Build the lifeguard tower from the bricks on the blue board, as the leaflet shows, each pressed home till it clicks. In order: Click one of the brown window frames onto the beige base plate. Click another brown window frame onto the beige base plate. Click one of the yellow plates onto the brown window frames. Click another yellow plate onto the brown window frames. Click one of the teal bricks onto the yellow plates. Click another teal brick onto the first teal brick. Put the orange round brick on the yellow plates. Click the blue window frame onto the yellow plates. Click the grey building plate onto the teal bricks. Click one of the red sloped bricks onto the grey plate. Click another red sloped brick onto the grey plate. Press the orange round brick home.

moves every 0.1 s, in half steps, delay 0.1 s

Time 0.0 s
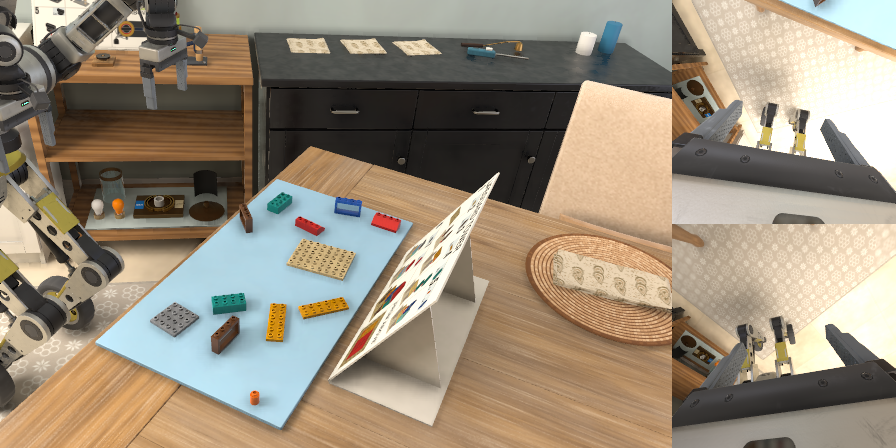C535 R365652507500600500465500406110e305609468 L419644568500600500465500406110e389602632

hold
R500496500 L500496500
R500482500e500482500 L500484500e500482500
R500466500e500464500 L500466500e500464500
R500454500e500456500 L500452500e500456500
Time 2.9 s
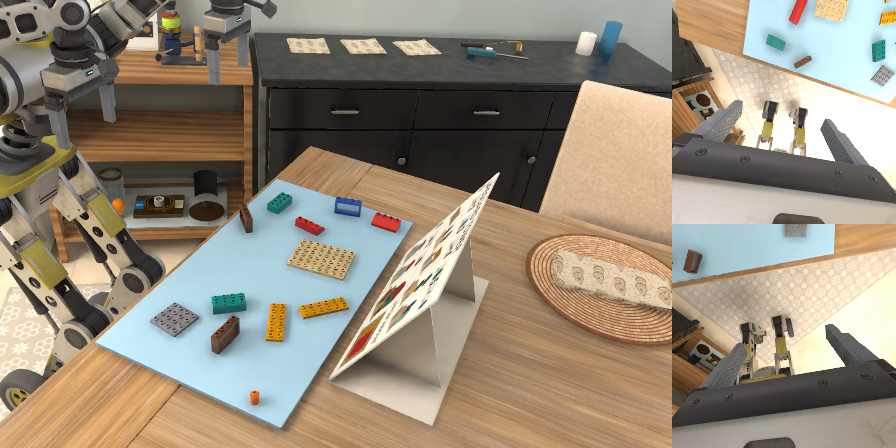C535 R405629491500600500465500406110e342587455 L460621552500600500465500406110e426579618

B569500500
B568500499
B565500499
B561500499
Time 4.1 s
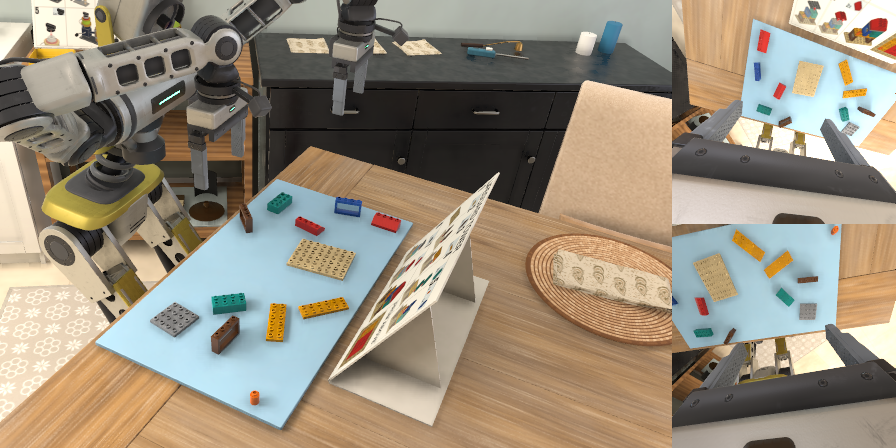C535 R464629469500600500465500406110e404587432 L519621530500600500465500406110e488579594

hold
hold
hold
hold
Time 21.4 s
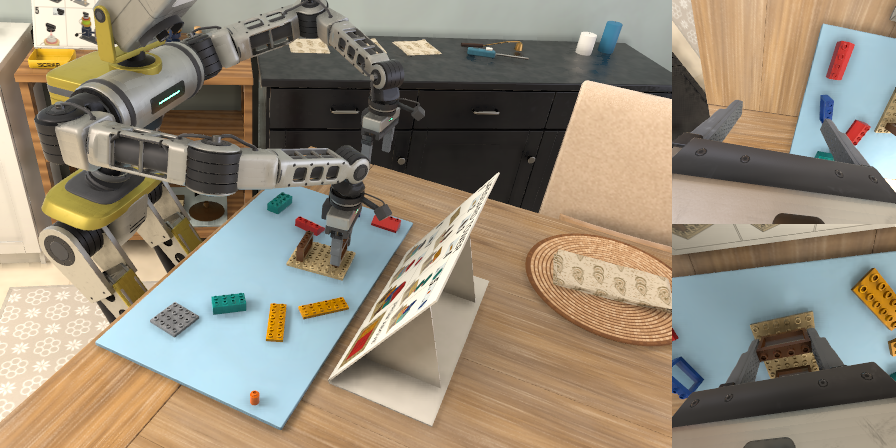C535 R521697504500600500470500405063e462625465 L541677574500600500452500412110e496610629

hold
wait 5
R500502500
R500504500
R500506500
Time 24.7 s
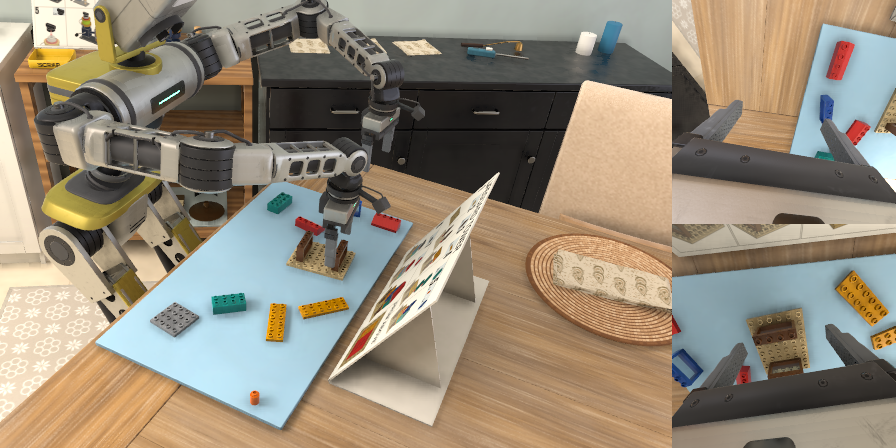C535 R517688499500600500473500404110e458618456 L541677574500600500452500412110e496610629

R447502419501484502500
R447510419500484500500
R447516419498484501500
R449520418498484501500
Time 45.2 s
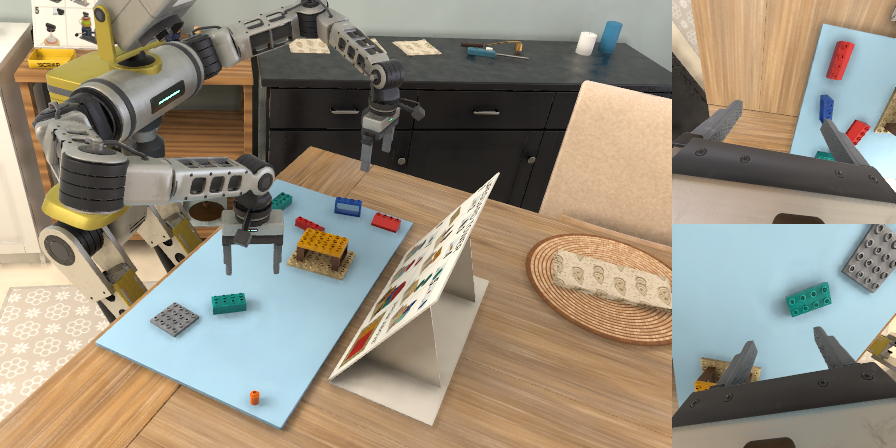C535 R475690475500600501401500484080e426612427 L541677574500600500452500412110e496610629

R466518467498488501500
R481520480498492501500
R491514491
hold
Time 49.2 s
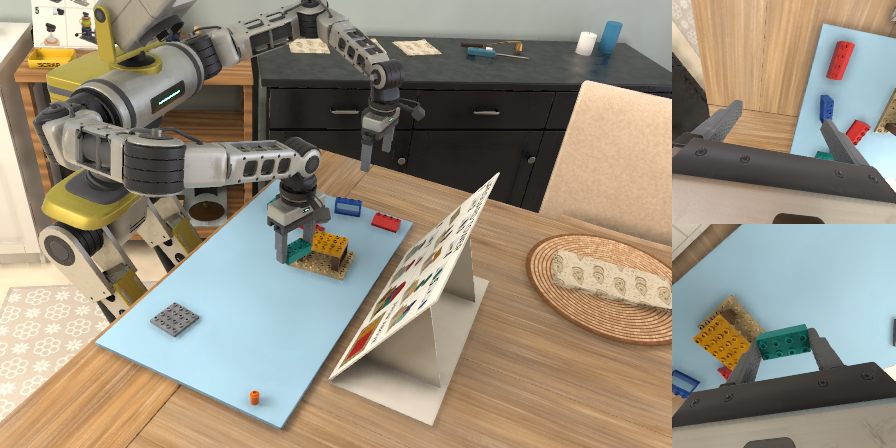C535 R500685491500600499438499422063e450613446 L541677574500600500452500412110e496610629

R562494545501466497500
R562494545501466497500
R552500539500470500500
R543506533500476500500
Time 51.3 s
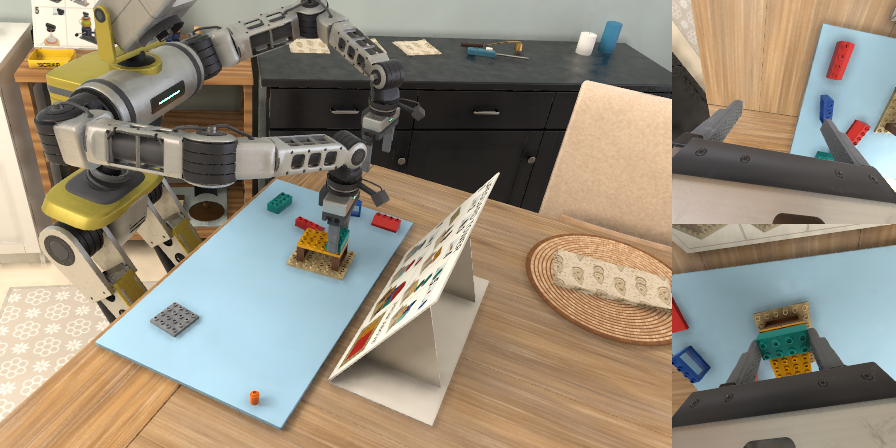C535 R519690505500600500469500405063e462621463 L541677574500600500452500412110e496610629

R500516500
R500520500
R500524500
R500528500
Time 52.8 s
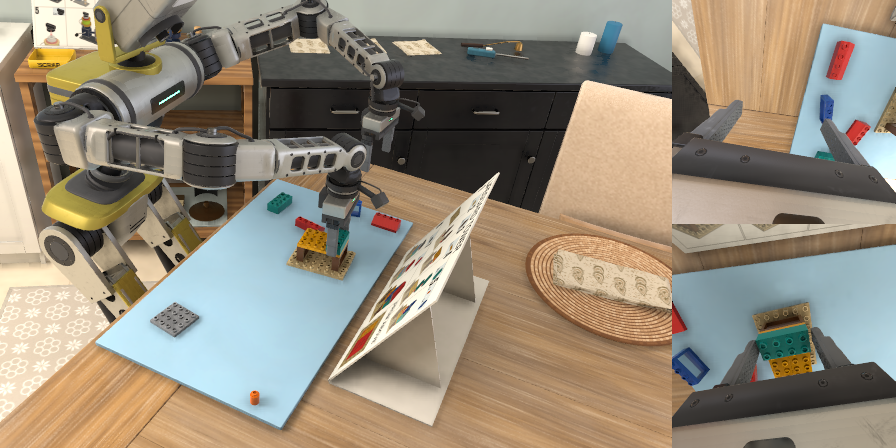C535 R519691505501600500469500405073e462621463 L541677574500600500452500412110e496610629

R500478500 L481506494
R498460496 L461510488
R491452478500506500500e487466482 L438516481
R484454452501514502500 L420520477
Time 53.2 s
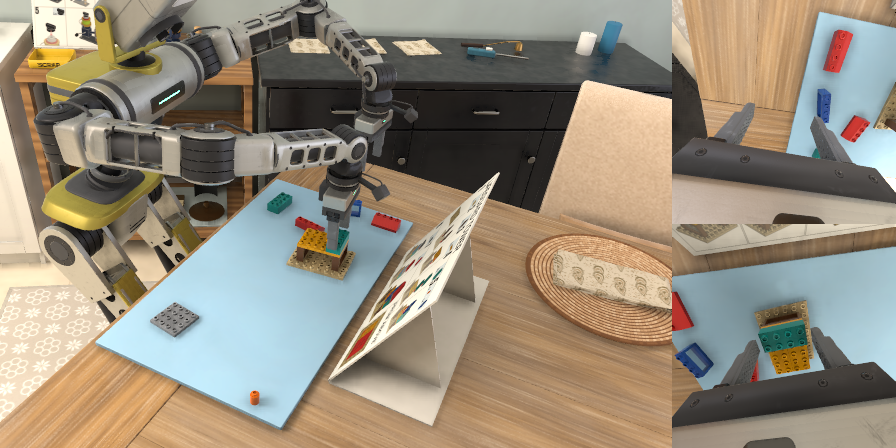C535 R518685504501600500468500405073e461619463 L535679572500600500452500412079e496610630

R475474425501524502500 L406524472
R468498407500530500460 L401526470
R464512398500530500460 L398526469e501496497
R464514398500530500461 L397526470e505492488
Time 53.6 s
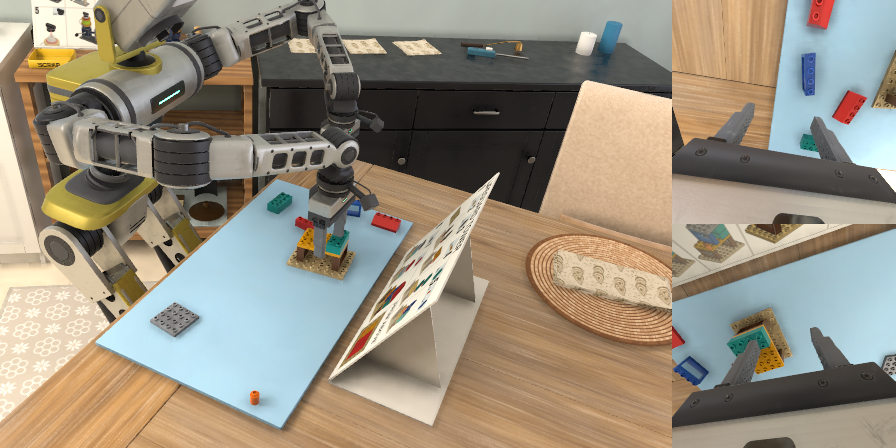C535 R512681487500600500451500413056e454614451 L515684566501600500452501412079e495611633

R464514398500532500500 L398524469e511494477
R465514397500532500500 L401526470e516496472
R465514397499532503500 L414524475e516500465
R464514398499532503500 L430522480e516502465
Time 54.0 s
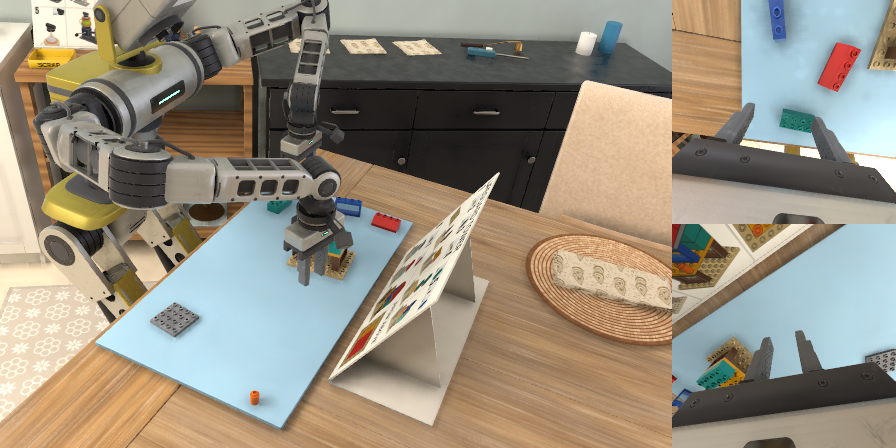C535 R504684462500600500430500429032e439615434 L491690559501600501452501412079e498609626

R464516398500532500500 L455524486e515504475
R465516397500530500500 L474524493
R465514397500530500500 L489516496
R464514399500532500500
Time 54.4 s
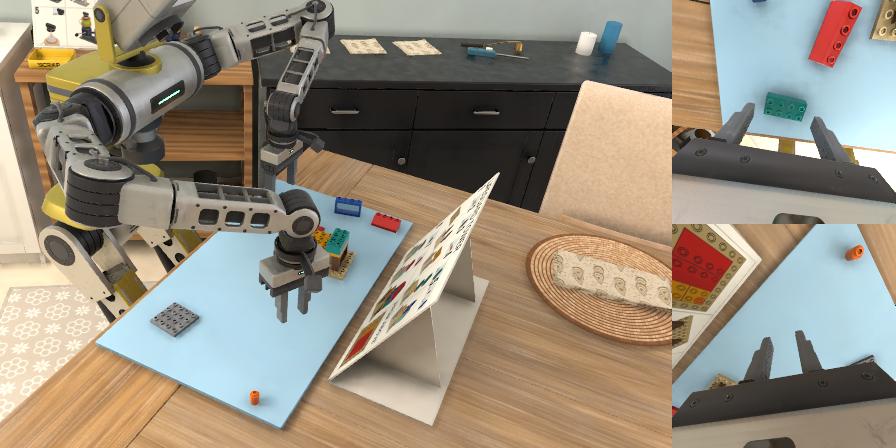C535 R497687442500600500417500445032e429617428 L485694557500600500452500412079e500610621

R464514398498532501500e456508479
R464514399498530501500e465508484
R471514412500526500500e472510487
R474516428500522500500e478510491
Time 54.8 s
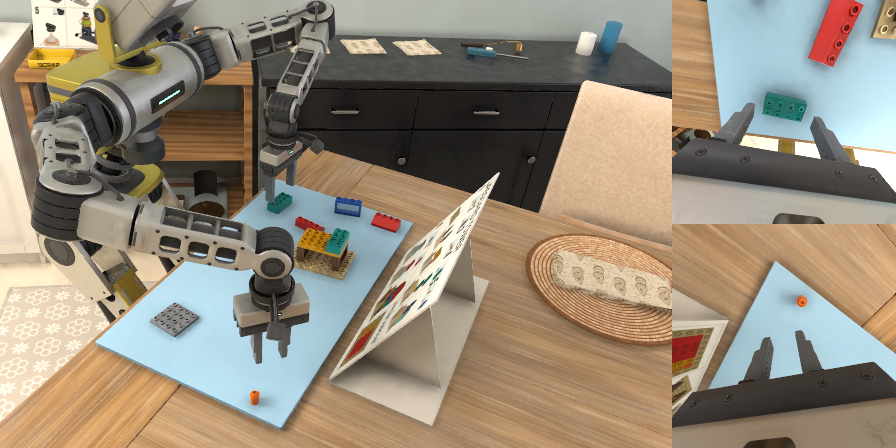C535 R489690421500600500406500465032e420619423 L485694557500600500452500412079e500611621

R482518449500516500500
R489522468500510500500
R497516486
R500506496498502501500
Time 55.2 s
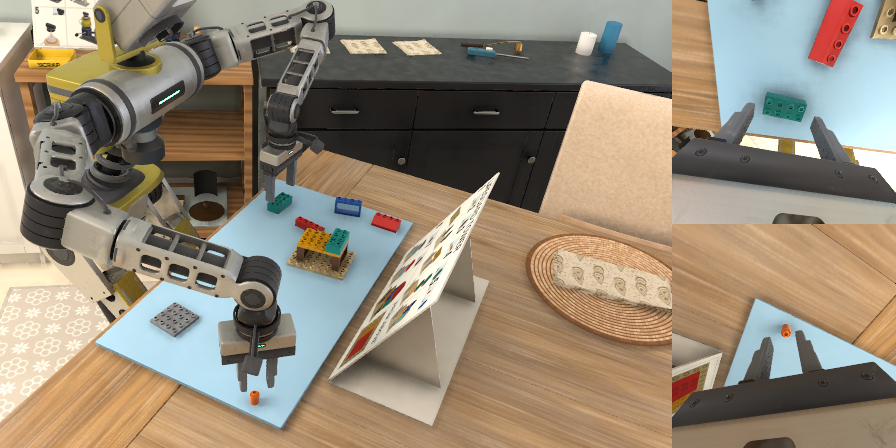C535 R486694411500600501403500475032e417622421 L485694557500600500452500412079e500611621

hold
hold
L500514500500502500500
L498528501
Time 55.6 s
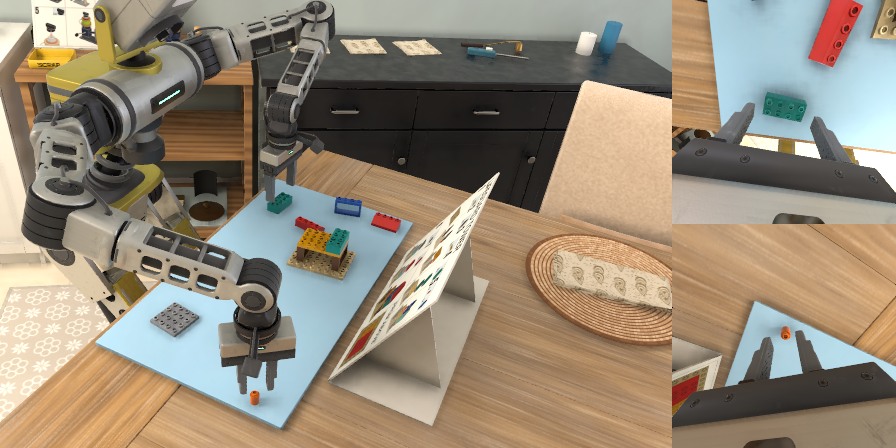C535 R486695411500600500403500476032e417622421 L485695557500600500452500412079e500611621

L498538501
L499540498
L500528500
L500512500
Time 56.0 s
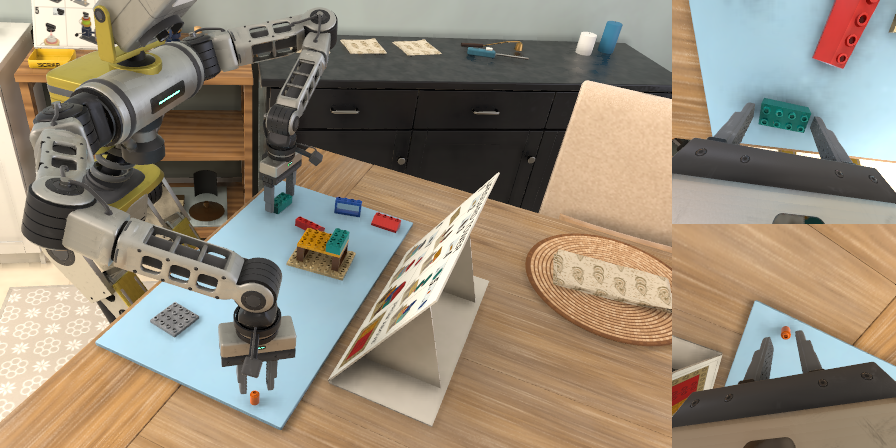C535 R486695411500600500403500476032e417622421 L484703557500600500451500413079e502615619

hold
hold
L500500500500500500460
L500500500500500500460
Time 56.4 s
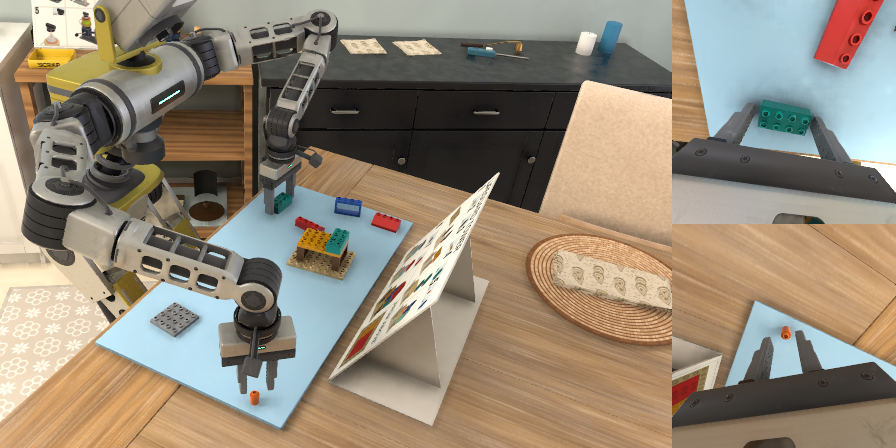C535 R486695411500600500403500476032e417622421 L484703557500600500451500413077e502616619

L500500500500500500460
L500500500500500500490
L500500500500500500490
L500500500500500500490
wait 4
L501480497
L505460493
L519452471500496500500e498470487
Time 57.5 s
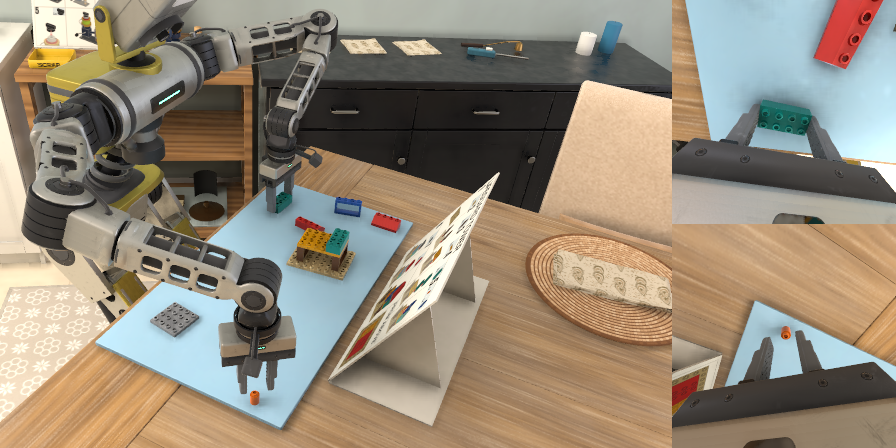C535 R486695411500600500403500476032e417622421 L485702557500600500451500413063e502615619

L535456448500494500500e505470464
L546460429500492500500e510478446
L552464419500492500500e511486435
L556466415500492500500e510490433
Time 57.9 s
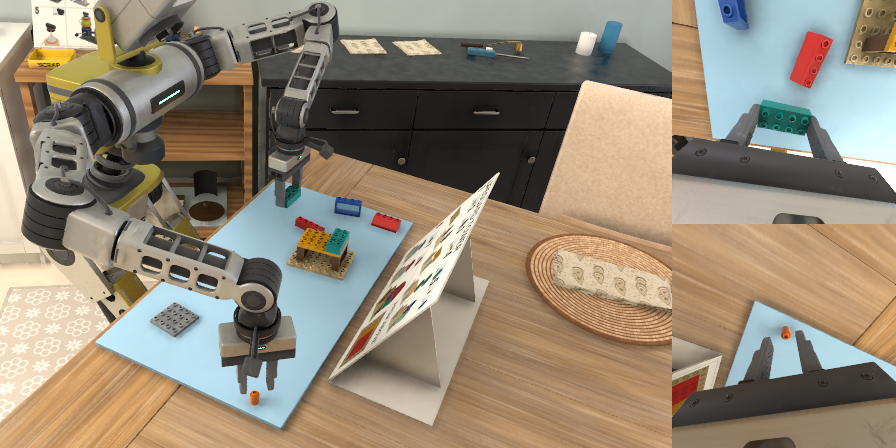C535 R486695411500600500403500476032e417622421 L491692547500600500455500411063e502609612

L556468415500492500500e507494432
L555468416500492500500e503498429
L556470415499492498500e500500427
L556470415499490498500e498506423
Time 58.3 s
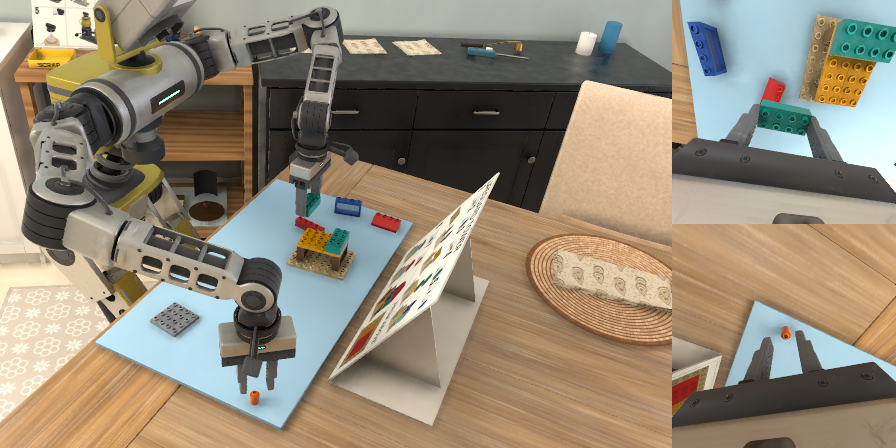C535 R486695411500600500403500476032e417622421 L503685528499600501460501408063e504608597

L555474416499490498500e495510420
L548484425499492498500e491512427
L540496441499494498500e490514438
L528510462
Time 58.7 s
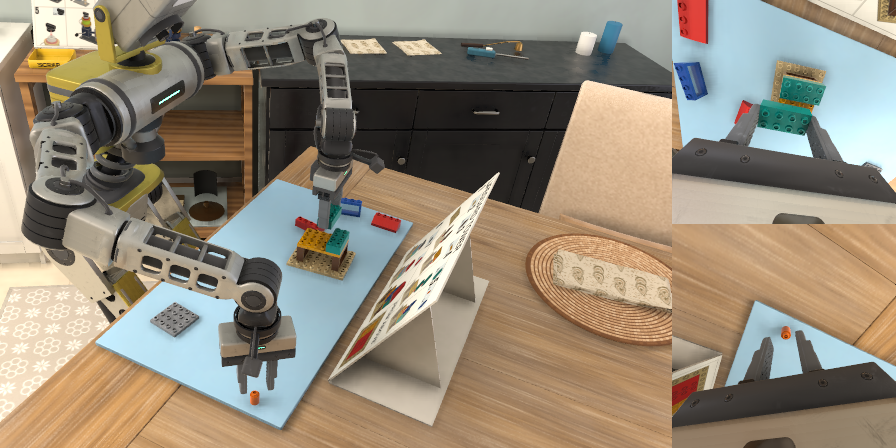C535 R486695411500600500403500476032e417622421 L514680510500600501466501406063e503610580

L515520481
L505520493
L504514498
L502506499500498500500
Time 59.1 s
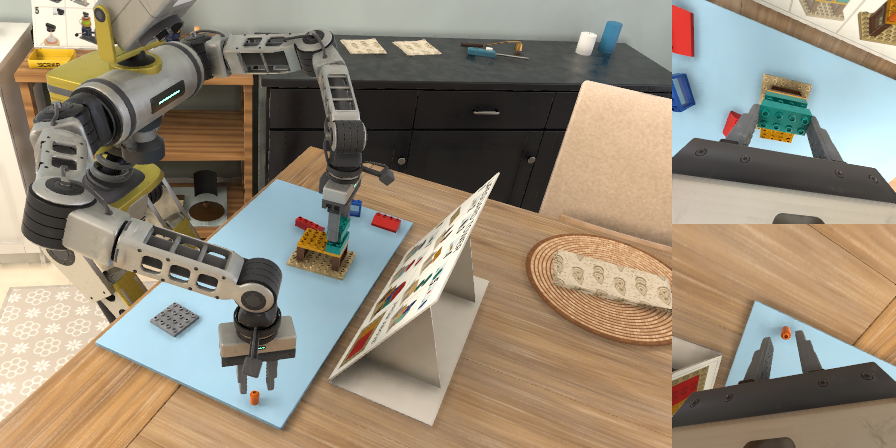C535 R486695411500600500403500476032e417622421 L518683505500600500468501405063e502614573

hold
hold
hold
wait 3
L501504502
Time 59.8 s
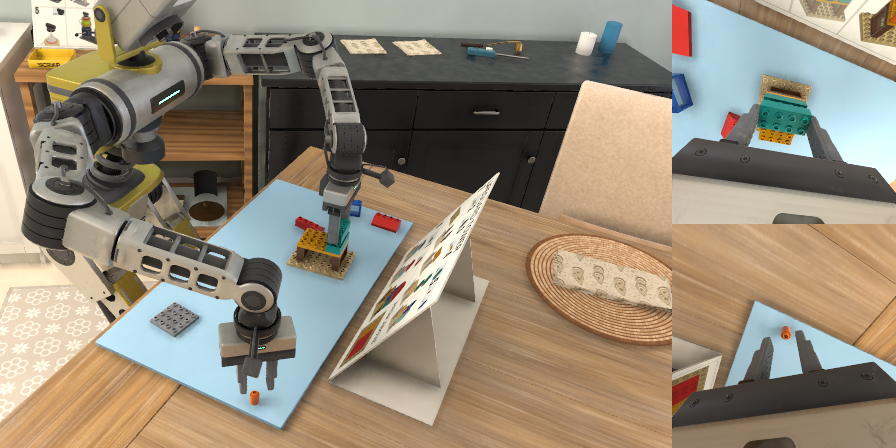C535 R486695411500600500403500476032e417622421 L518683505500600501468501405063e502614573

L501506502
hold
L500502500
hold
hold
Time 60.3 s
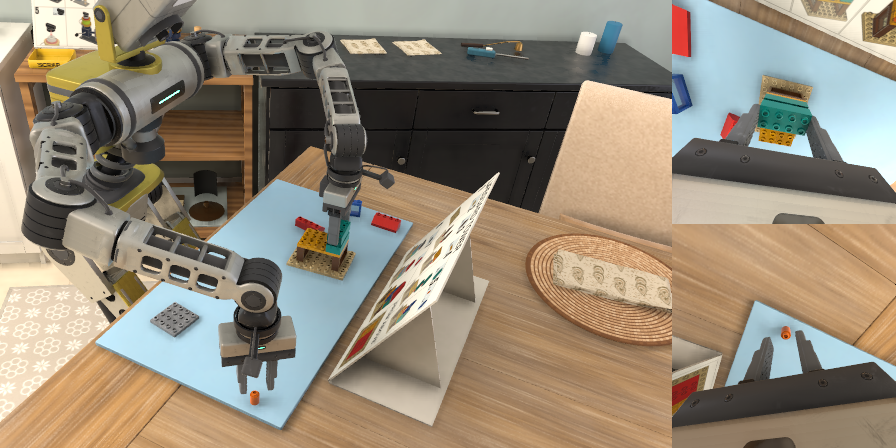C535 R486695411500600500403500476032e417622421 L519684505500600501468501405063e502614573

L500502500
L500504500
L500508500
L500510500
L500514500
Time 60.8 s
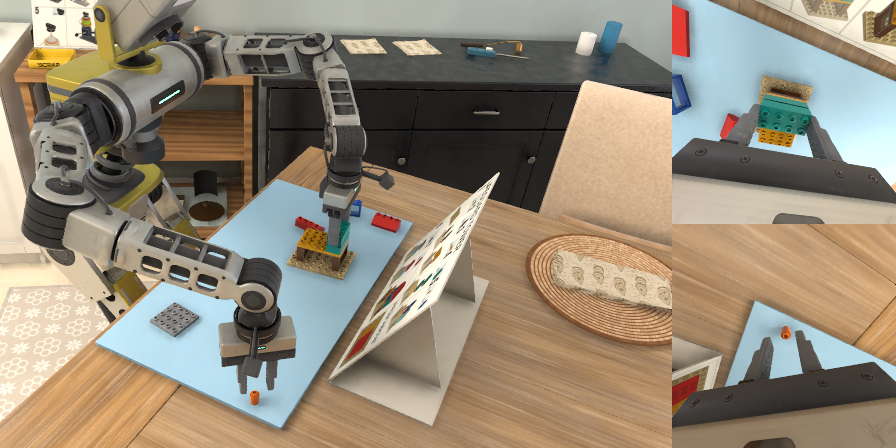C535 R486695411500600500403500476032e417622421 L519685505500600500468500405063e502615573

L498520501
L498524501
L498528501
hold
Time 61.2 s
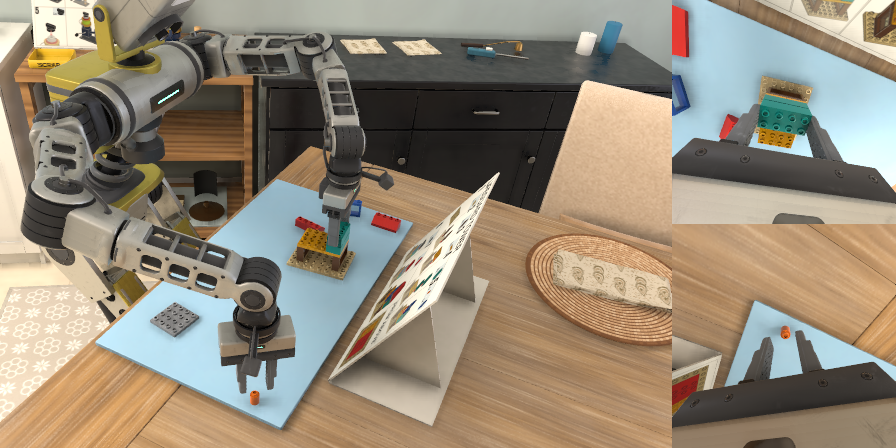C535 R486694411500600500403500476032e417622422 L519686505501600500469500405063e502615573

hold
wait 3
L498512501
L498502501501500502510
L498500501
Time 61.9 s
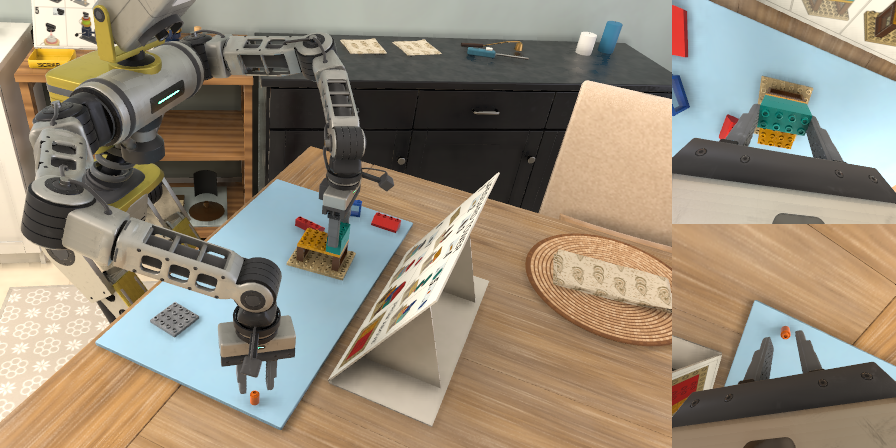C535 R486695411500600500403500476032e417622421 L519686505501600500468500405063e502615573

hold
L500498500
R498502501 L500496500
R497514504 L500480500
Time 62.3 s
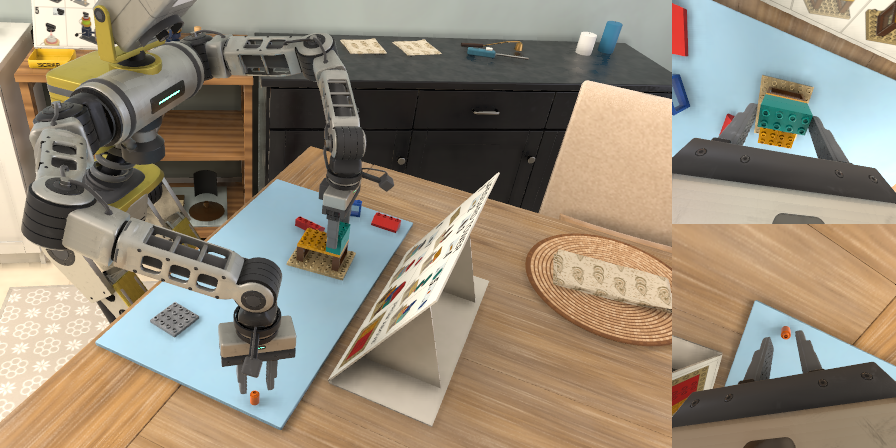C535 R486695411500600500403500476032e417622421 L518686505500600501469500405073e502615573

R495526504 L501462502
R496534502 L506450517500492500500
R498536501 L512450534500484500500
R501526502 L519468553500476500500
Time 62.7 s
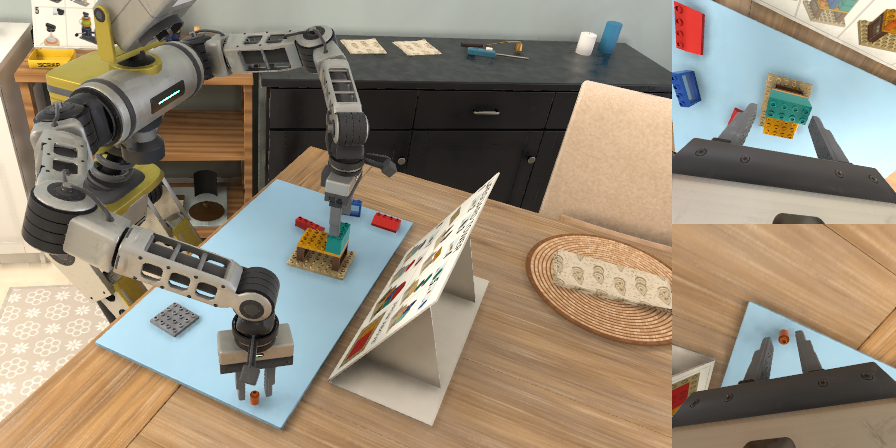C535 R485700411499600500403499476032e417624421 L519677508500600500472500404073e502612575

R500512500499500498468 L521488566500468500500e507480559
L522500574500464500500e505484564
R500500500 L525500575500464500500e503488565
L525500575501466502500
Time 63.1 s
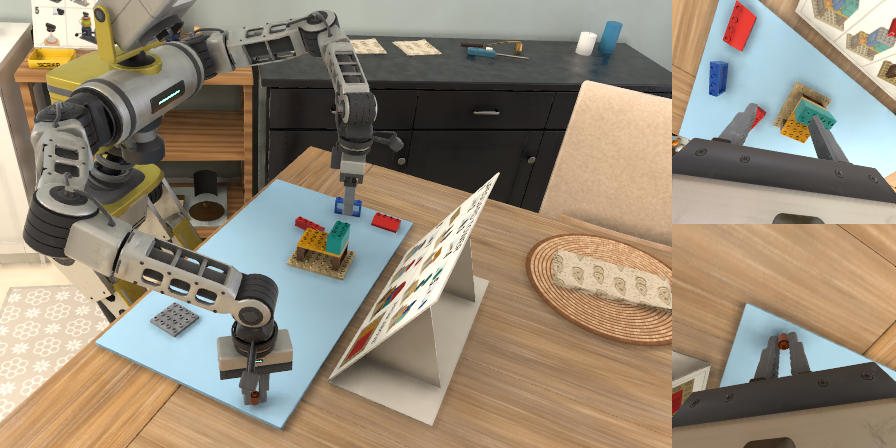C535 R485703411500600500403500476015e417625421 L524675522500600500496500400073e503607588

L525498575500466500500
L523500575500466500500
L525500575500464500500
L525500575501464502500
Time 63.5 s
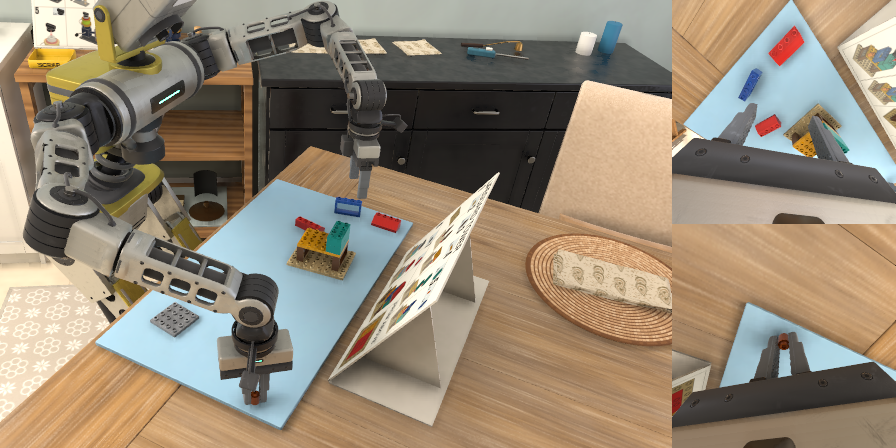C535 R485703411500600500403500476015e417625421 L529674538500600500522500402073e503606602

L525500575501466502500
L525498575502466499500e485494552
L522498574502466499500
L522500574500464500500
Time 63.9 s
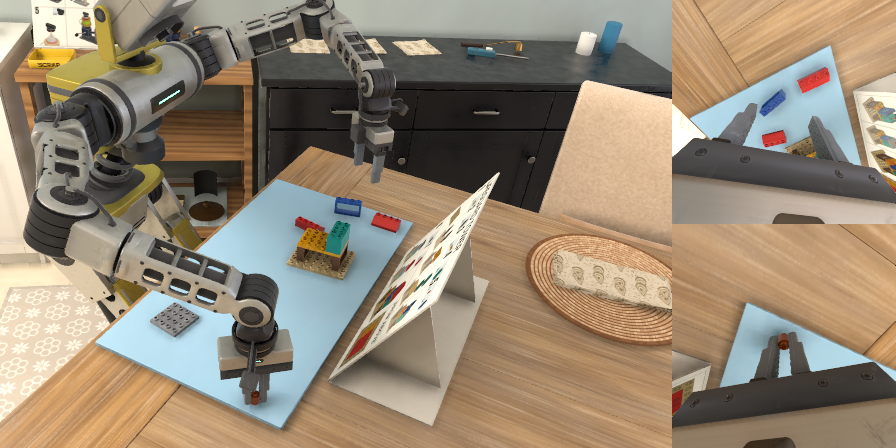C535 R485703411500600500403500476015e417625421 L535674554500600500547500411073e501606615

L524500573500466500500
L523500565500470500500
L517504554500474500500
L513512540500482500500
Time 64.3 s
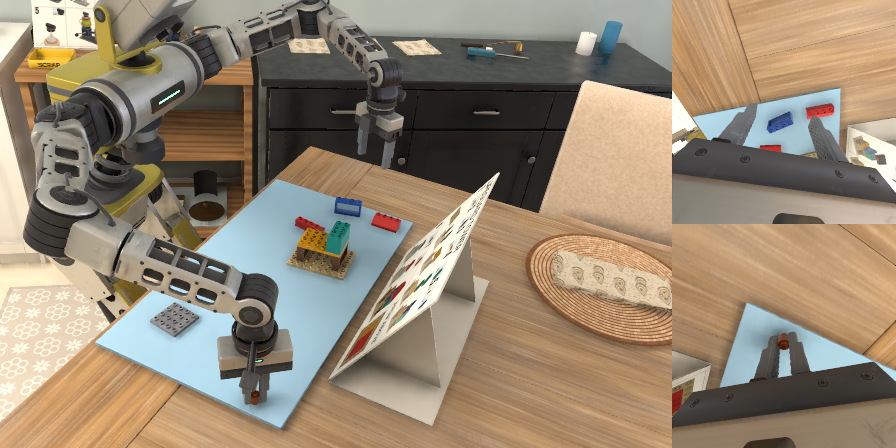C535 R485703411500600500403500476015e417625421 L540674569500600499566500425073e497607625

L510518524502488499500
L505514511
hold
hold
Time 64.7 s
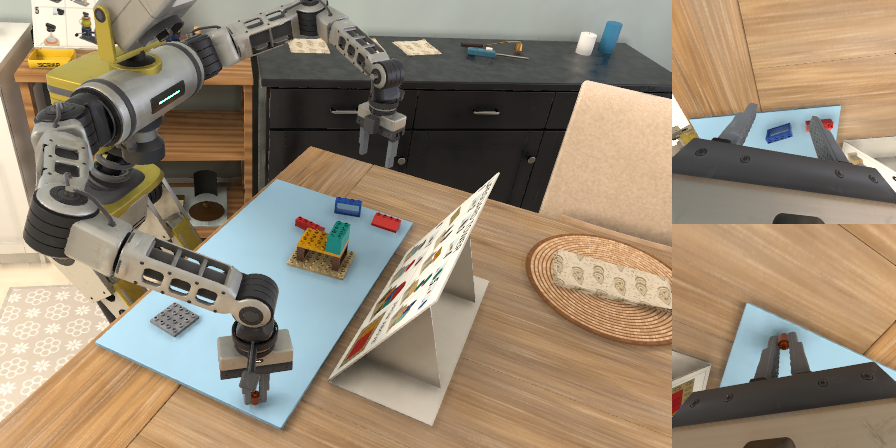C535 R485703411500600500403500476015e417625421 L541677574500600500572500431073e496609629

R501482502
R502462508500502500500
R505458533500512500500
R508466563501522502500
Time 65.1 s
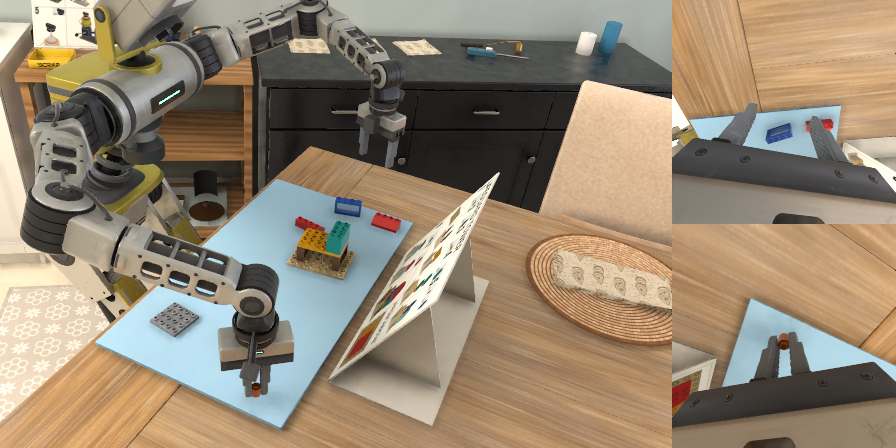C535 R485698413501600500403500477015e416623421 L541677574500600500572500431073e496609629

R512476585501528502500e512476507
R516482597500532500500
R516486601500532500500
R516488601502534499500
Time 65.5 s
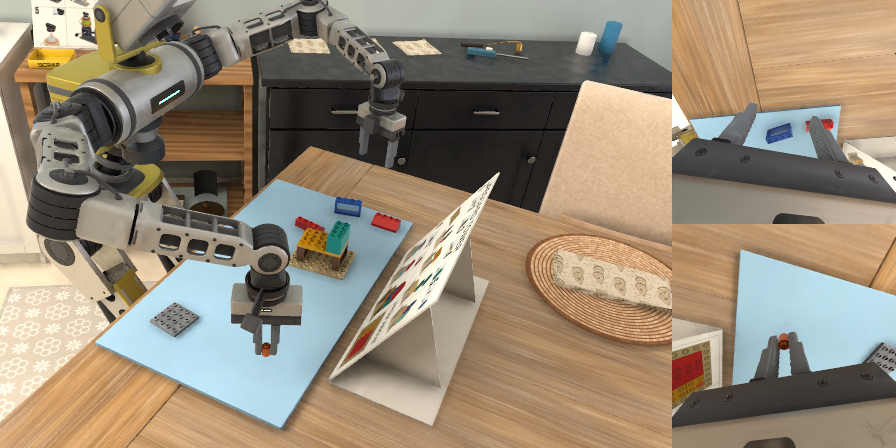C535 R488693432500600499400500499015e419619422 L541677574500600500572500430073e496609629

R515488599502534499500
R515486599500534500500
R516486601500534500500e547480528
R516486601500534500500e550476534
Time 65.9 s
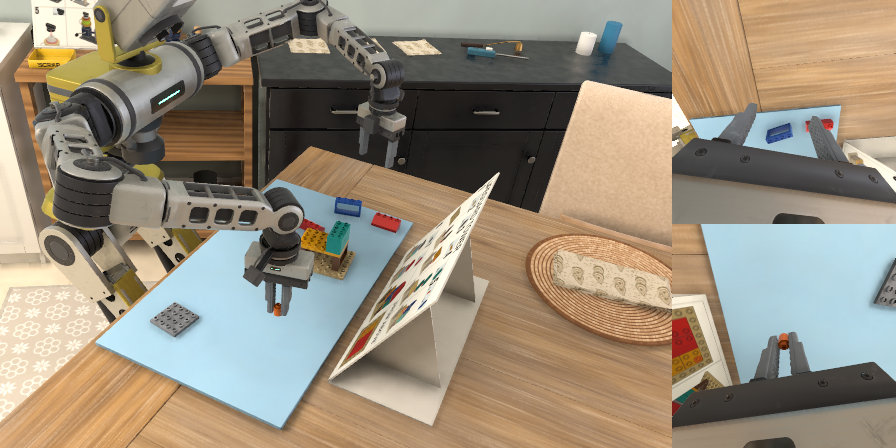C535 R492690454500600499403500524015e426616426 L541677574500600500572500430073e496609629

R515486599501534502500e551480537
R515486599502534499500e551482542
R516486601502534499500
R516486601502534499500
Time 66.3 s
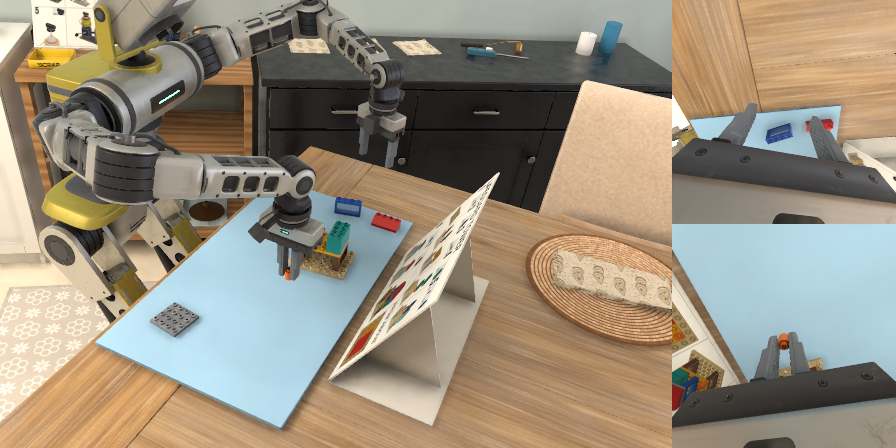C535 R495687475500600499412500547015e437611434 L541677574500600500572500430073e496609629

R518486600500534500500
R516488597500534500500
R512492585500530500500
R511498568502524499500
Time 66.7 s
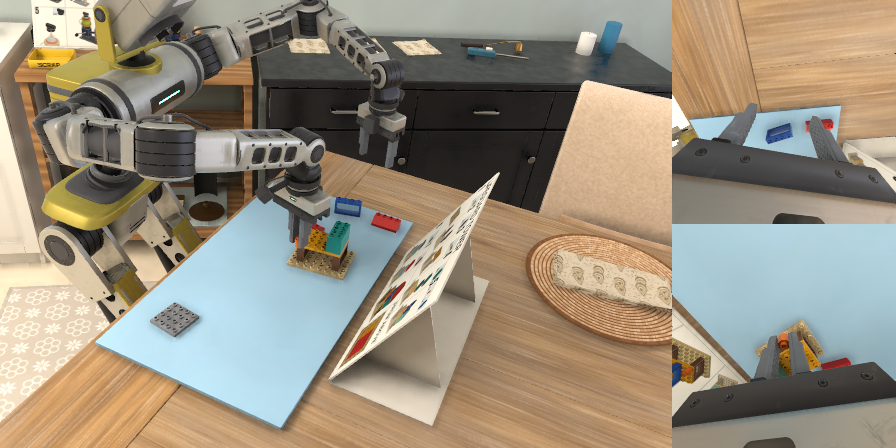C535 R499684497500600499427500568015e449609446 L541677574500600500572500430073e496609629

R506512544502514499500
R503520521500506500500
R502518508500502500500
R501512502
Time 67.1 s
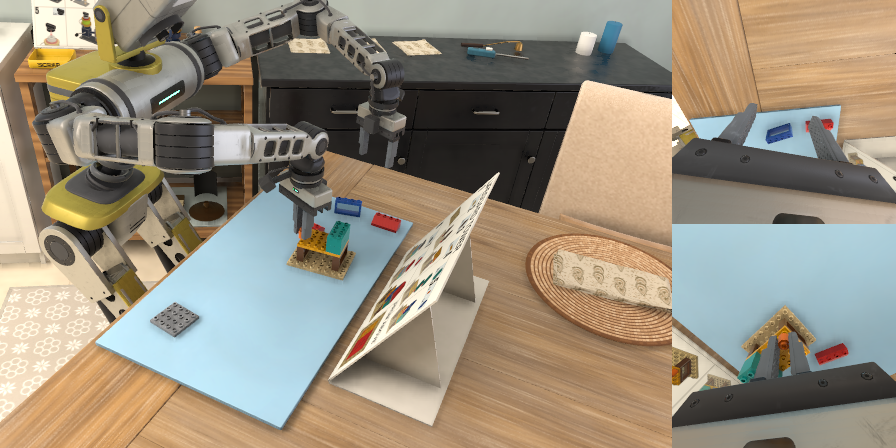C535 R500686505500600500433500574015e454610454 L541677574500600500572500430073e496609629

R500506500
hold
hold
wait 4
R500494500e499492503
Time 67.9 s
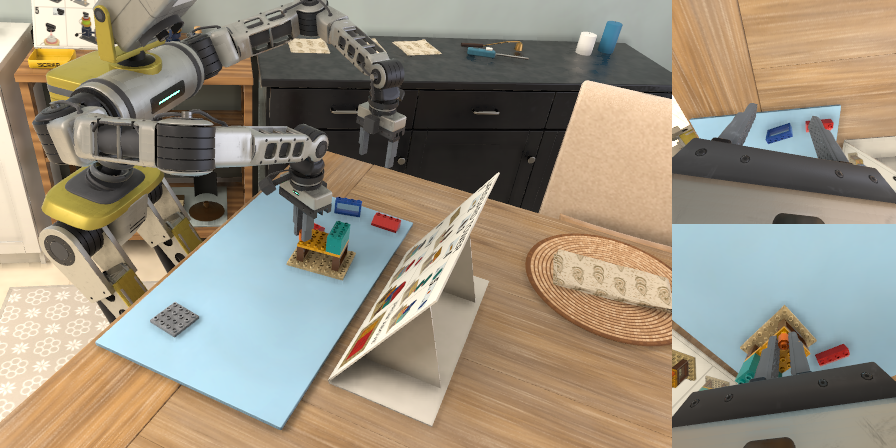C535 R500688505500600500433500574015e454610454 L541677574500600500572500430073e496609629

R500488500e496486502
R504490503
R507498505
hold
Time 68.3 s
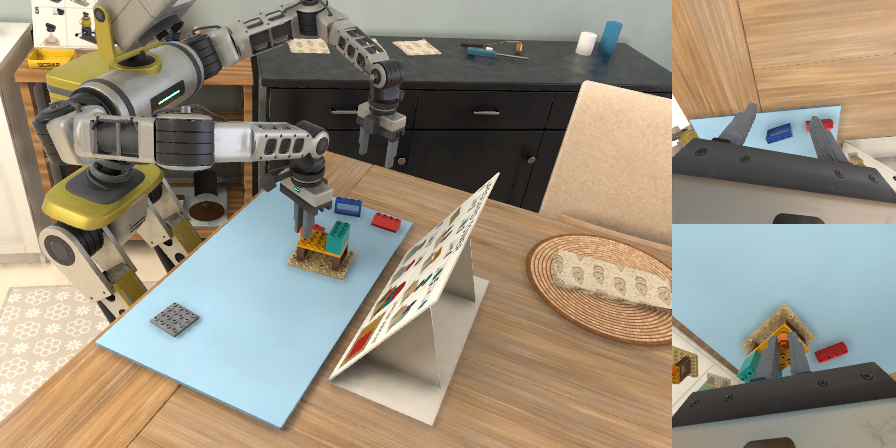C535 R500686505500600500433500574015e454609454 L541677574500600500572500430073e496609629

R503500501
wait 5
R500502500
R500504500
R500506500
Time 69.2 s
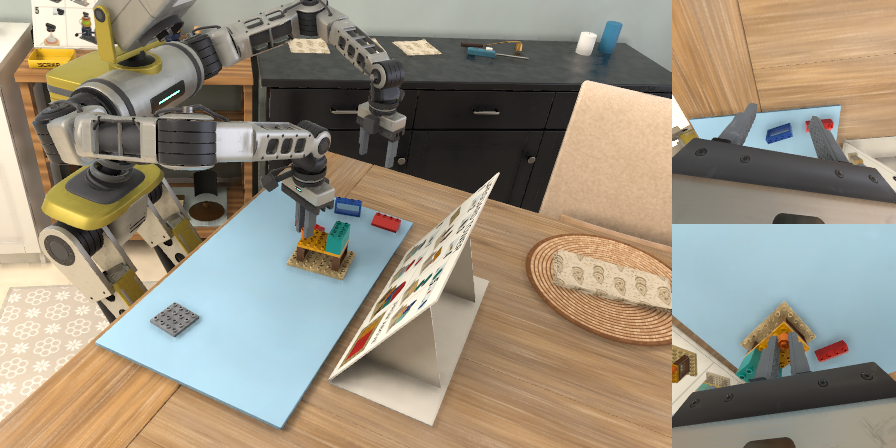C535 R501686506500600500433500574015e455609455 L541677574500600500572500430073e496609629

R500506500
R500508500
R500510500
R500508500
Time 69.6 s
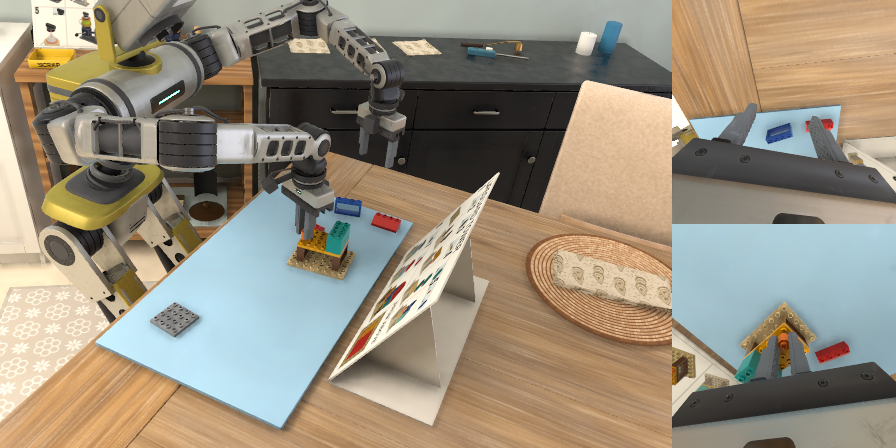C535 R501687506500600500433500574015e455610455 L541677574500600500572500430073e496609629

R500506500
hold
hold
hold
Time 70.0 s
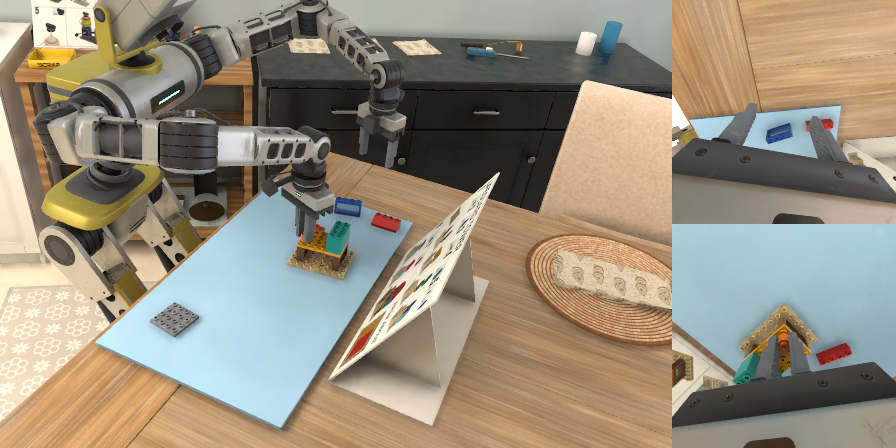C535 R501689506500600500433500574015e455610455 L541677574500600500572500430073e496609629

hold
hold
hold
R500500500500500500510
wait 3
R500496500 L500502500500498500507
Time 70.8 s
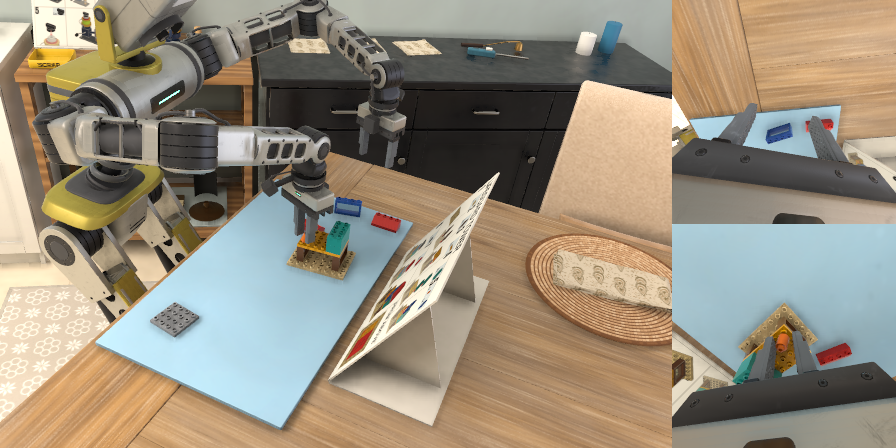C535 R501689506500600500433500574025e455610455 L541677574500600500572500430073e496609629

R500480500 L495504494500494500500
R499460498 L489506487500488500500
R492444493 L483510479500482500500e502492490
R481440485500498500500 L478514473500476500500
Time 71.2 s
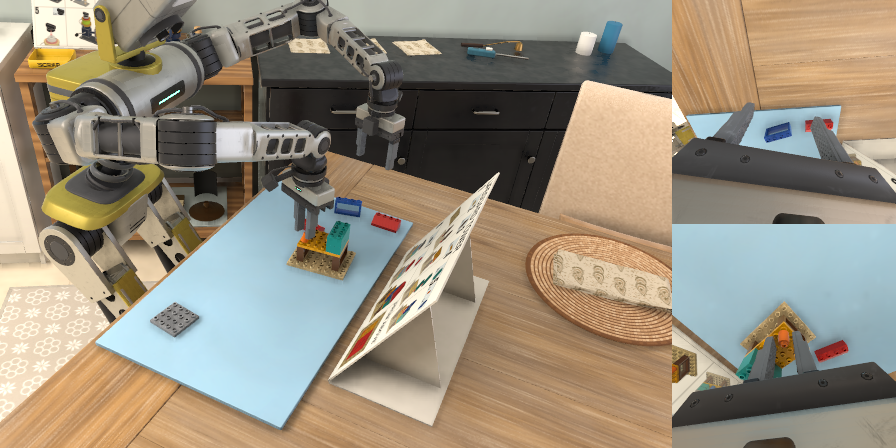C535 R501684506500600500433500574025e454608455 L540678572500600500575500434080e496609628

R457468463500494500500 L474516468500472500500
R435502445500492500540 L472516465500470500500
R426522436500490500540 L474516464500468500500
R426526434501490502540 L474518464498468501500
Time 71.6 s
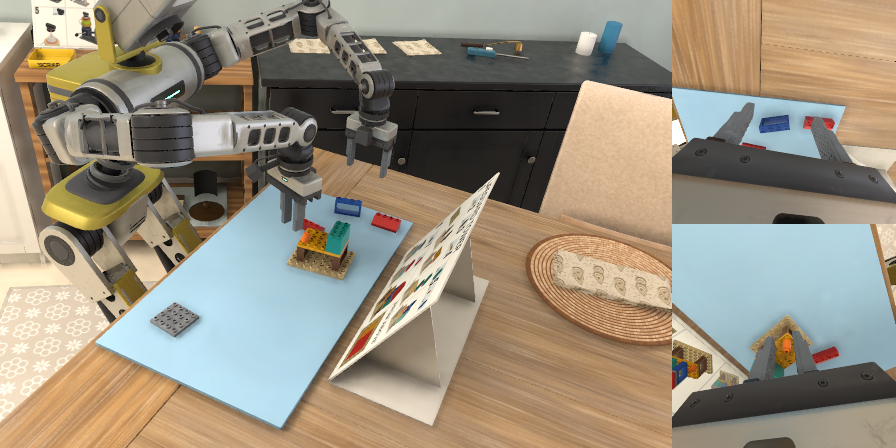C535 R490678497501600500430500571039e443604442 L534681565500600500588500453080e498607623

R426526434501492502525e433508439 L473518467498468501500
R426526434498492501500e428506444 L473518467500470500500
R425526437498490501500e423514446 L476516469500474500500
R425526437500490500500e416522450 L481518476500478500500
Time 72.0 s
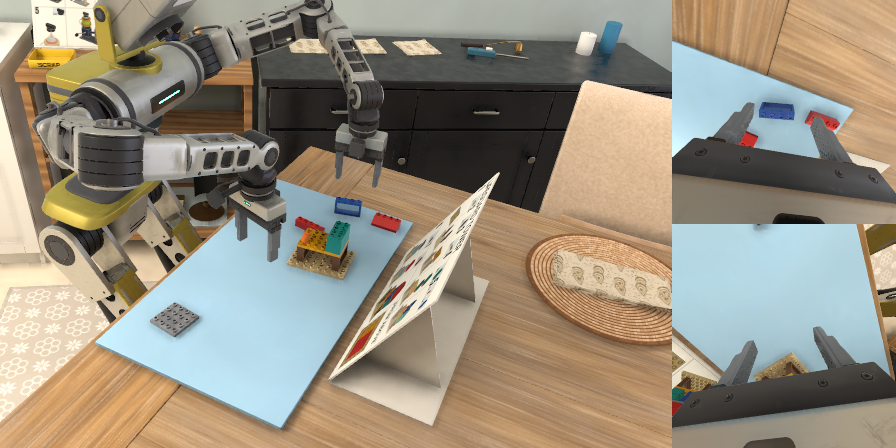C535 R476683484500600500426500567079e431606432 L529685558500600500596500472080e499607620

R426526436500492500500e408528453 L488520484500486500500
R426526436501492502500 L493522490500492500500
R426526434501490502500e391554464 L496516495
R426526436498490501500e387564473
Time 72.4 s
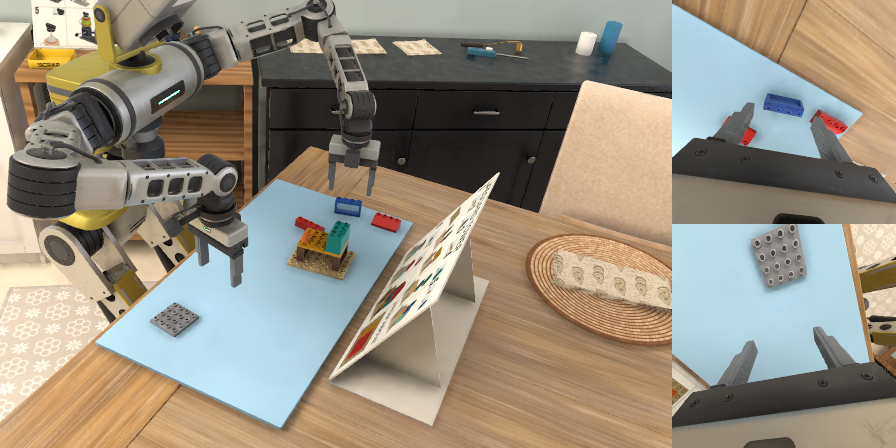C535 R458690468500600501421500561079e404615419 L526690554500600500599500484080e501608616

R433524444498492501500e393558485
R446522453498494501500
R465526468
R478526482
